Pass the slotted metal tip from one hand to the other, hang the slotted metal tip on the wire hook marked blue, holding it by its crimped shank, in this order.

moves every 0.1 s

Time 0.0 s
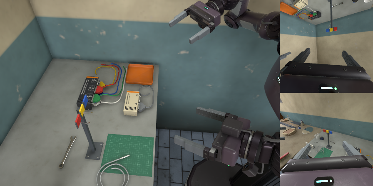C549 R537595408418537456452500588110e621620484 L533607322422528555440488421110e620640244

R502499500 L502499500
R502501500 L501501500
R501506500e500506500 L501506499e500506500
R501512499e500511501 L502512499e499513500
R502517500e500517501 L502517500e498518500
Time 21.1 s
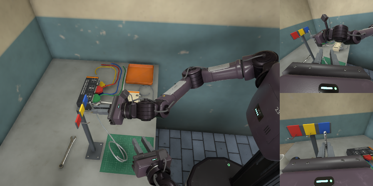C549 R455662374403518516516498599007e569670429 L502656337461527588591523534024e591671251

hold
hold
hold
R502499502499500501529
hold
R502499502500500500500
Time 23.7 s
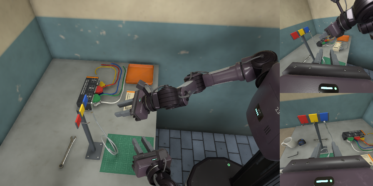C549 R481658371415550514515499599036e572676427 L502656337461526588591523534024e591671251

hold
hold
hold
hold
hold
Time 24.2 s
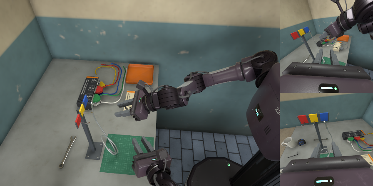C549 R481658370415550514515499599036e572676427 L502656337461526588591523534024e591671251

done
